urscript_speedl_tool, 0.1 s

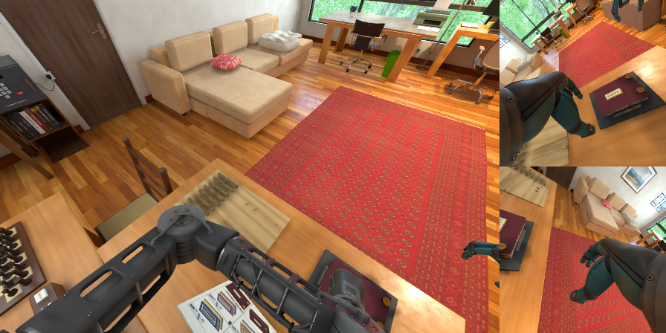R 664 592 137, 1 100 0, -40 1 92, 65, tips 15 7 125, 24 87 125, 6 86 125, -10 40 66. L 218 560 63, 1 100 -2, -56 -1 -83, 43, tips 15 -7 124, 15 -87 125, 7 -44 74, -10 -40 66. Base. Camera 818, 0 75 66, 100 0 0

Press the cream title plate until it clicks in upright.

speedl(in_tool([0.000, 0.000, 0.000, 0.00, 0.00, 0.00]), a=5) # right
rq_move(84) # right
set_thumb([0.000, 0.000, 0.000]) # right
set_index([0.000, 0.000, 0.000]) # right
set_middle([0.000, 0.000, 0.000]) # right
set_ring([0.000, 0.000, 0.000]) # right
speedl(in_tool([-0.009, 0.013, -0.017, 0.00, 0.00, 0.00]), a=5) # left
rq_move(141) # left
set_thumb([0.000, 0.000, 0.000]) # left
set_index([0.000, 0.000, 0.000]) # left
set_middle([0.000, 0.000, 0.000]) # left
set_ring([0.000, 0.000, 0.000]) # left
set_base([0.000, 0.000, 0.00])
